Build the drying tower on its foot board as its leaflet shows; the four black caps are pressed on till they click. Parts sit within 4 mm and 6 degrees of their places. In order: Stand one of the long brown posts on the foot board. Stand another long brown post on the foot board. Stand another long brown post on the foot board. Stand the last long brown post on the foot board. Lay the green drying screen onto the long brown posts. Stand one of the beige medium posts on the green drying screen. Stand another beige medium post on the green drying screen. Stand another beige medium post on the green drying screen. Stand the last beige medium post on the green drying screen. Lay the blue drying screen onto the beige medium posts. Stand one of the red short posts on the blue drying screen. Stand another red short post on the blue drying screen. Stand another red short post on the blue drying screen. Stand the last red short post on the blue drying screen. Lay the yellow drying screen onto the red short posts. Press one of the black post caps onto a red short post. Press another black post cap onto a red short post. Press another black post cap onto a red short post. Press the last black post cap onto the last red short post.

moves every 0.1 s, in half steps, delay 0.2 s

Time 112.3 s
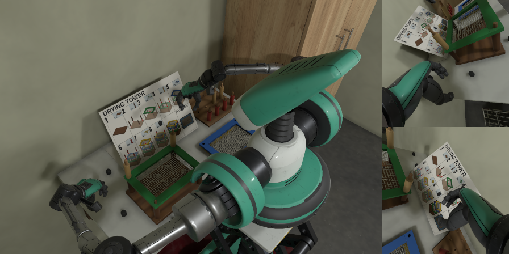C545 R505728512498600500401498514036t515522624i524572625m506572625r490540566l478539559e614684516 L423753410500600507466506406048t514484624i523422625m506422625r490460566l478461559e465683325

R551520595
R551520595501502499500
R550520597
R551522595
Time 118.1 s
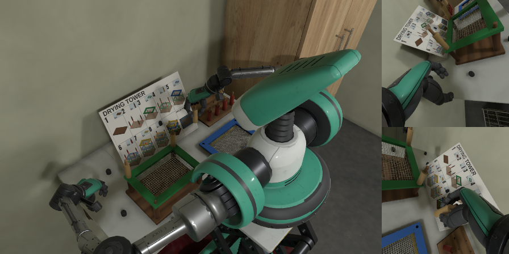C545 R511733502500600500400500503014t515532623i524561625m506561625r490542556l478541551e620685515 L423753410500600506466506406048t514484624i523422625m506422625r490460566l478461559e465683325

R458480400500494500500e427494509
R457482399500494500500e421496507
R457488396e412500501
R458492394500496500500e408502494
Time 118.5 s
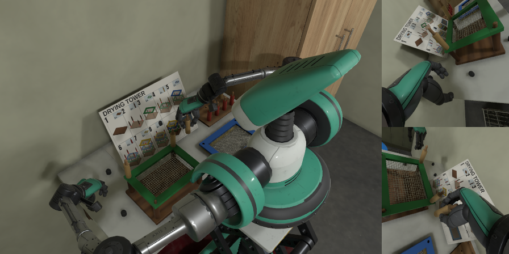C545 R503728483500600500400500500014t515532623i524561625m506561625r490542556l478541551e607685516 L423753410500600506466506406048t514484624i523422625m506422625r490460566l478461559e465683325

R460496396500494500500e404502486
R458500397e404502480
R457502396499496501500e401500472
R457502396499494501500
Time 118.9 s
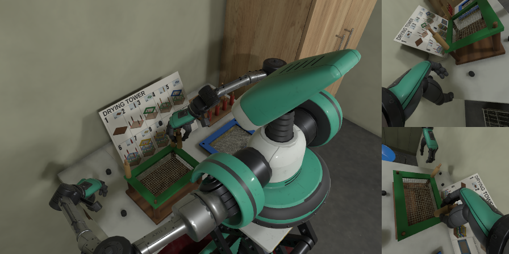C545 R494725459500600500400500496014t515532623i524561625m506561625r490542556l478541551e587686514 L423753410500600506466506406048t514484624i523422625m506422625r490460566l478461559e465683325

R457500396500494500500
R458502397500496500500
R457502396500496500500
R458502397499496501500
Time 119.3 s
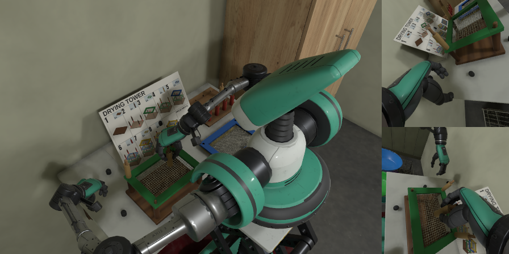C545 R486725436500600500400500493014t515532623i524561625m506561625r490542556l478541551e567687506 L423753410500600506466506406048t514484624i523422625m506422625r490460566l478461559e465683325

R460504401500496503500e425490434
R464512408500496503500e436478439
R474524436500496500500e457486453
R486534465e479502473
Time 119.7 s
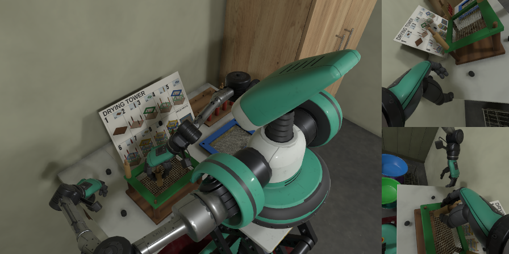C545 R479726418500600500400500490014t515532623i524561625m506561625r490542556l478541551e550687492 L423753410500600506466506406048t514484624i523422625m506422625r490460566l478461559e465683325

R495526487
hold
hold
Rt500512497r500501500
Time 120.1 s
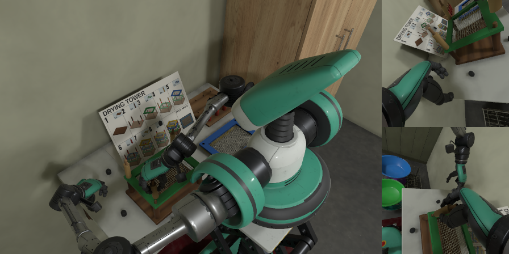C545 R475731408500600500401500488014t515532623i524561625m506561625r490542556l478541551e544686485 L423753410500600506466506406048t514484624i523422625m506422625r490460566l478461559e465683325

R500504500
R500512500500500503500
R501520501502500507500
R501526501502500507500
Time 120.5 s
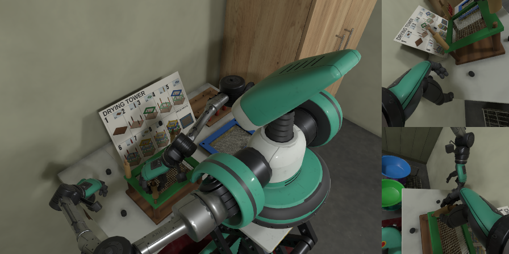C545 R475731408500600500401500488015t514531624i523561625m506561625r490543556l478541551e544686485 L423753410500600506466506406048t514484624i523422625m506422625r490460566l478461559e465683325

R500526500503500506500
R500524500502500504500
R500524500e504520498
R500522500e506528497
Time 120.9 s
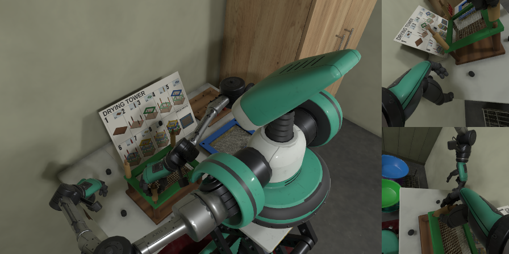C545 R475736408496600501401496488015t514531624i523561625m506561625r490543556l478541551e545689485 L423753410500600506466506406048t514484624i523422625m506422625r490460566l478461559e465683325

R500520500e504528496
R500520500e504524496
R500520500e506522497
Re503512497
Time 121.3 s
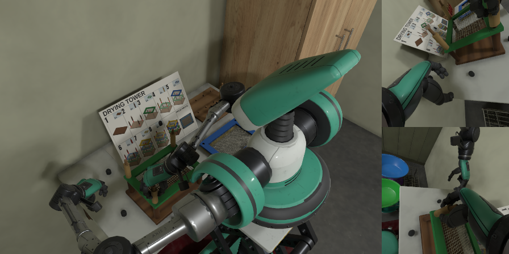C545 R475740408495600501401495488015t514531624i523561625m506561625r490543556l478541551e546694485 L423753410500600506466506406048t514484624i523422625m506422625r490460566l478461559e465683325

hold
hold
Rt500510497i500496498m500494497
R501500499t500503499i500499499m500498499
Rt500499500i500501500m500501500
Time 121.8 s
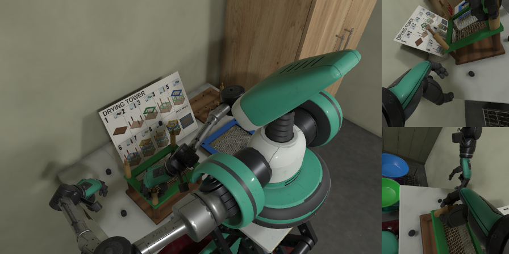C545 R475742408495600501401495488015t514531624i523561625m506561625r490543556l478541551e547697484 L423753410500600506466506406048t514484624i523422625m506422625r490460566l478461559e465683325

Rt500499500i499502500m500501500
R500500500t500498500i500502500m500502500
R500496500t500498500i500502500m500502500
R501482501t500495500i500506500m500506500r500499501l500499501
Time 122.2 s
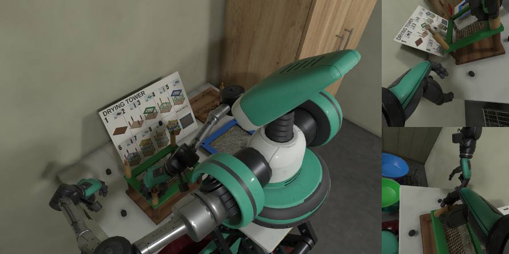C545 R475742408495600501401495488018t514530624i524562625m506563625r490543556l478541551e547697484 L423753410500600506466506406048t514484624i523422625m506422625r490460566l478461559e465683325

R503462500t501493500i500508500m500508500r500500503l500499504
R501434499m500507500r500499504l500499503e490460505
R503414503i500504500l501499506e487444505
R511412521500502500500r500497504e501446520
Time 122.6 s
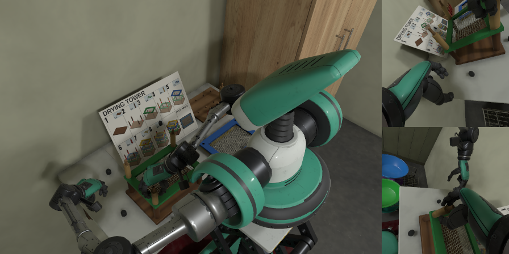C545 R475739408495600501401495488026t514526624i524566625m506567625r490542557l478541552e547696485 L423753410500600506466506406048t514484624i523422625m506422625r490460566l478461559e465683325

R522428544500504500500i500501501r500498504l501499504
R533462573500506500500
R543496593501508499500r500500502
R547514603500510497500r500500502
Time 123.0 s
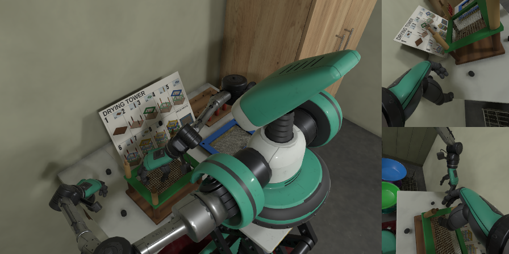C545 R476722411495600501401495489036t515522624i524572625m506572625r490540562l479539558e547686489 L423753409500600507466506406048t514484624i523422625m506422625r490460566l478461559e465684325

R547518603499508499500e587504562
R547518603499508499500
R546518601501508499500
R546518601501510499500
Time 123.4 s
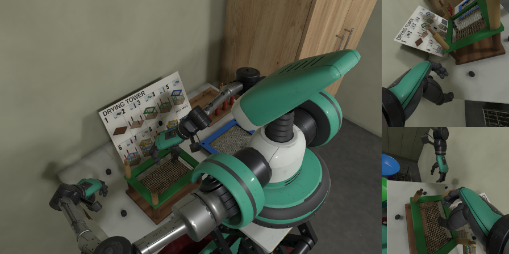C545 R484720431495600501400495495036t515522624i524572626m506572625r490540565l479539559e562688503 L423753410500600507466506406048t514484624i523422625m506422625r490460566l478461559e465683325

R546518601500510497500
R547516603500508497500e600492526
R546516601499508499500e601488519
R546516601500508500500
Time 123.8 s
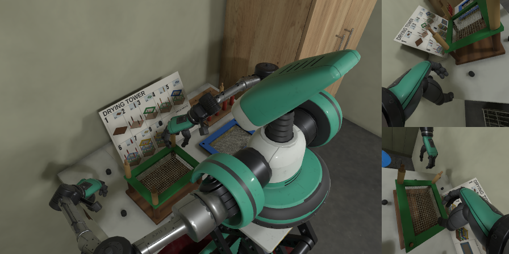C545 R494724455496600501400496502036t515522624i524572626m506572625r490540566l479539559e582689512 L423753410500600507466506406048t514484624i523422625m506422625r490460566l478461559e465683325

R546518601500510500500
R546516601500510497500
R546516601500510497500
R546516601500508500500
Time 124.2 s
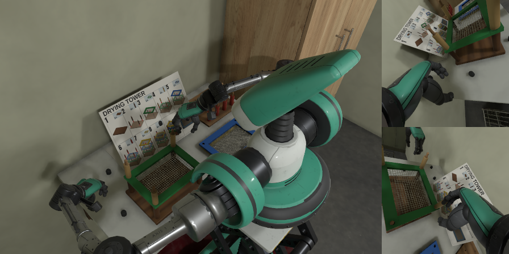C545 R503727477496600501400496508036t515522624i524572626m506572625r490540566l479539559e604688516 L423753410500600507466506406048t514484624i523422625m506422625r490460566l478461559e465683325

R546516601500508500500
R546516601500510500500
R546516601500510500500e552480485
R546516601500508500500
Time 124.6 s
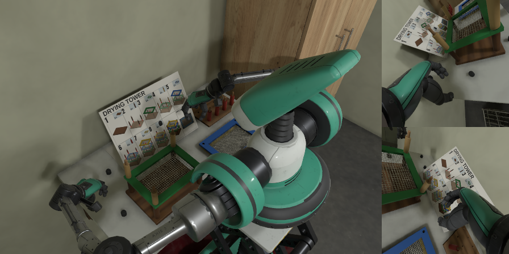C545 R511729496497600501401497514036t515522624i524572626m506572625r490540566l479539559e620686514 L423753410500600507466506406048t514484624i523422625m506422625r490460566l478461559e465683325

R545516603500508500500
R546518601500510497500
R546516601500510497500
R545514603500510500500
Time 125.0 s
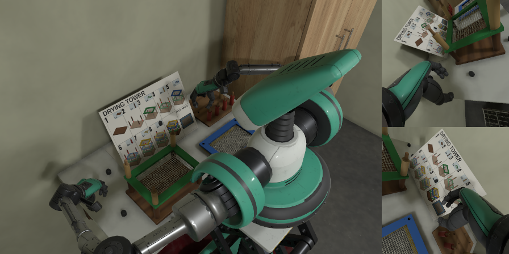C545 R520733520498600500402497521036t515522624i524572626m506572625r490540566l479539559e630684512 L423753410500600506466506406048t514484624i523422625m506422625r490460566l478461559e465683325

R546516601500508500500
R547516603500508500500
R547516603501510499500
R545516603501510499500
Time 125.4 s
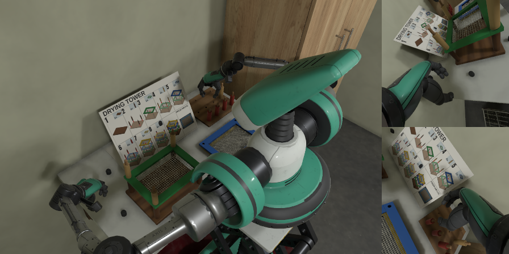C545 R529736542499600500404499527036t515522624i524572626m506572625r490540566l479539559e633683511 L423753410500600506466506406048t514484624i523422625m506422625r490460566l478461559e465683325

R546516601501508499500e486500506
R546516601500508500500e478500510
R546516601501510501500
R543522596500510500500
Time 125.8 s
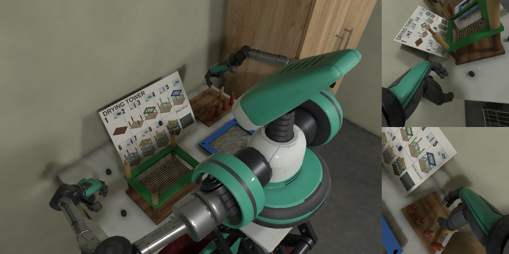C545 R538739564500600500406500533036t515522624i524572626m506572625r490540566l479539559e631684511 L423753410500600506466506406048t514484624i523422625m506422625r490460566l478461559e465683325

R539530584501508499500
R525540558
R513542531
R505530510501502499500
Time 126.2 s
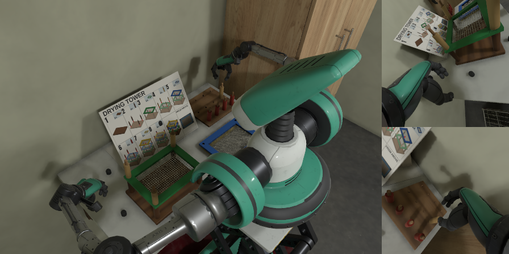C545 R546743584500600499408500539036t515522624i524572626m506572625r490540566l479539559e623687514 L423753410500600506466506406048t514484624i523422625m506422625r490460566l478461559e465683325

hold
hold
hold
R501518499
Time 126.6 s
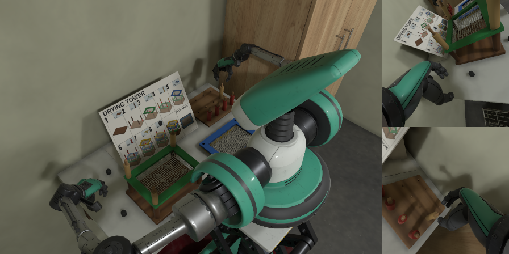C545 R548749588500600499408500540036t515522624i524572626m506572625r490540566l479539559e619689514 L423753410500600506466506406048t514484624i523422625m506422625r490460566l478461559e465683325

R504536498
R504550498
R504558498501500501500
R503560500
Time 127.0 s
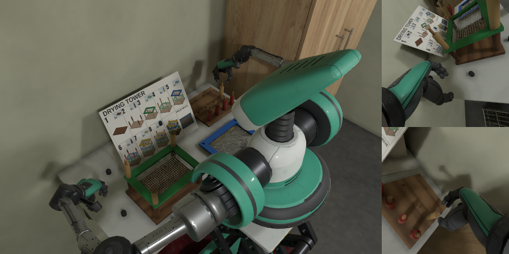C545 R548752588500600500408500540036t515522624i524572626m506572625r490540566l479539559e619691514 L423753410500600506466506406048t514484624i523422625m506422625r490460566l478461559e465683325

R503558500
R500552500
R500544500
R500524500
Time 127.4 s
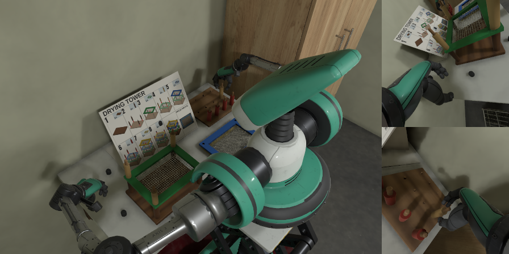C545 R549764588500600500408500540036t515522624i524572626m506572625r490540566l479539559e617695513 L423753410500600506466506406048t514484624i523422625m506422625r490460566l478461559e465683325

hold
R500502500
hold
Rt500502501i500496500m500497500
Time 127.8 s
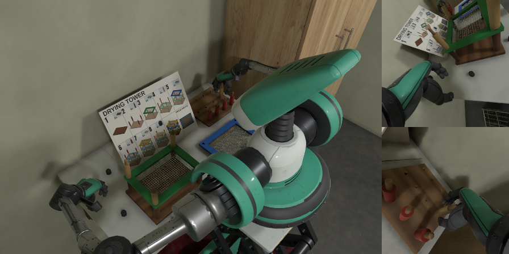C545 R549769587500600500408500539036t515522624i524572626m506572625r490540566l479539559e614698513 L423753410500600506466506406048t514484624i523422625m506422625r490460566l478461559e465683325

Rt500507501i500490500m500492500
Rt500511500i500488500m500488500
Rt500508500i500493500m500495500
Rt500505500i500496500m500495500
Rt500502499i500497499m500498499
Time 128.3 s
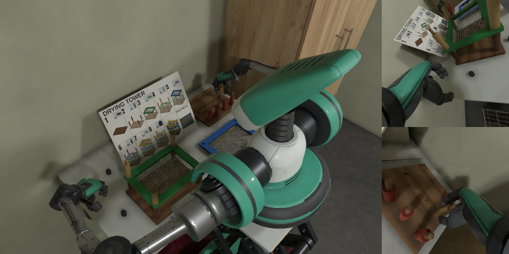C545 R548770587500600500408500539021t515528625i524563626m506565625r490540566l479539559e614698513 L423753410500600506466506406048t514484624i523422625m506422625r490460566l478461559e465683325

Rt501507497i499494498m500495498r500501498l500500498
Rt501512496i499493497m500494497r500500497
R500498500t501511497i499495498m500496498r500500497l501500497
R501480499m500495498r500500497e514478505
